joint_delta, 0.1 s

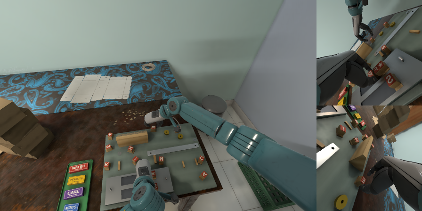R joints 50 13 -54 55 66 -47 -63, 579 -71 808, 27 -5 -96, 21 98 0, 19, tips 15 23 125, 15 71 125, 6 43 74. L joints 5 3 -57 102 -40 -81 55, 349 8 800, 14 14 -98, -99 0 -14, 8, tips 15 -30 124, 15 -62 125, 7 -45 63. Torso joints 362. Base. Camera 129 -15 1420, 69 -12 -72, -18 -98 0

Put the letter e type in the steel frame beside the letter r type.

R500500500500500500500499t500500500i500500500m500500499 L496501499503501497498492t500490498i501510497m500500500 B500500500
